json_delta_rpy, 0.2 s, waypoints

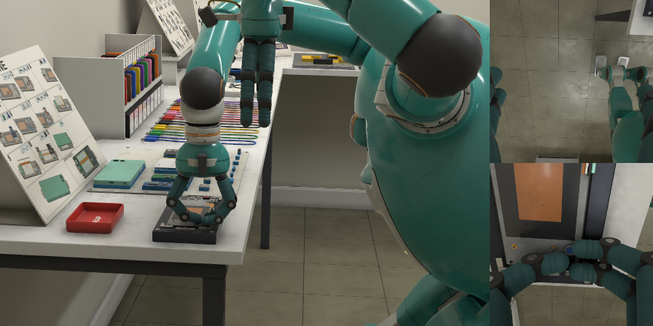R 427 159 783, -1 0 -100, -99 -13 1, 1, tips 0 -11 130, 12 9 131, -12 5 130. L 321 382 1038, 0 0 -100, 0 -100 0, 126, tips 0 75 145, 12 -74 147, -12 -74 147. Base. Camera 250 1468 1251, 8 -96 -26, -100 -9 2

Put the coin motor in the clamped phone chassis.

{"right": {"position": {"x": 0.1, "y": 0.0, "z": 0.0}, "grip": 0.06, "thumb": {"thumb_x": 0.0, "thumb_y": -3.5, "thumb_z": 0.0}, "index": {"index_x": 0.0, "index_y": 4.1, "index_z": 0.0}, "middle": {"middle_x": 0.0, "middle_y": 4.6, "middle_z": 0.0}}, "left": {"position": {"x": 0.3, "y": 0.0, "z": 0.1}}, "base": {"forward": -0.2, "left": 0.0, "turn_left": 0.0}}
